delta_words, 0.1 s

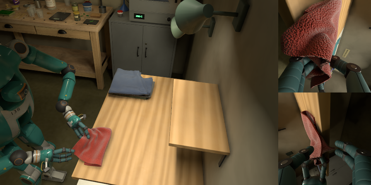R -336 967 591, 86 38 33, -43 90 8, 49, tips 0 -34 145, 12 32 147, -12 33 147. L -260 945 682, 68 39 -62, 43 -90 -10, 2, tips 0 10 144, 12 -10 146, -12 -9 146. Base. Camera 1783, 2 66 75, 100 -3 0

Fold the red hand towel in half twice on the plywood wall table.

R left 4 down 2 tipaway 0 open 1t500499500i500500500m500500500 L down 2 tipaway 0 close 2t500474484i500522489m500521489
